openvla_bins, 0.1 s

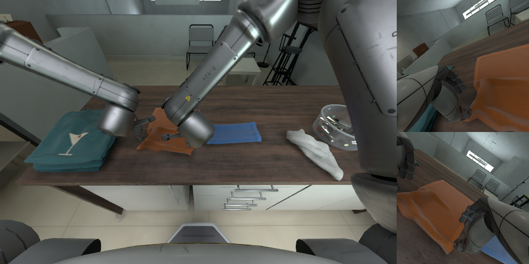R -41 29 567, -8 60 80, -4 -80 59, 42, tips 14 22 134, 25 80 135, 7 80 135, -11 80 132. L -256 8 586, 3 57 82, 51 70 -50, 42, tips 14 -21 134, 25 -80 135, 6 -80 135, -11 -81 132. Base. Head 0 49. Camera 1379, 0 -66 -75

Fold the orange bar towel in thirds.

129 127 127 128 128 128 103 128 128 128 128 128 128 128 128 128 128 128 128 128 127 127 128 129 129 104 128 128 128 128 128 128 128 128 128 128 128 128 128 128 128 128 128
